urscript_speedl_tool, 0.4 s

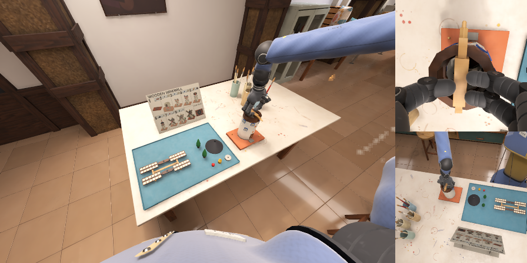R 353 538 664, 16 98 8, -88 18 -44, 12, tips 0 -19 159, 15 16 160, -15 16 160. Base. Head -3 47. Camera 777, 0 74 68, 100 0 0

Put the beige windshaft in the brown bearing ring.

speedl(in_tool([0.000, -0.001, 0.009, -0.20, -0.01, 0.00]), a=5)
rq_move(255)
set_thumb([0.000, 0.000, 0.000])
set_index([0.000, 0.000, 0.000])
set_middle([0.000, 0.000, 0.000])
set_base([0.000, 0.000, 0.000])
set_head([0.00, 0.00])
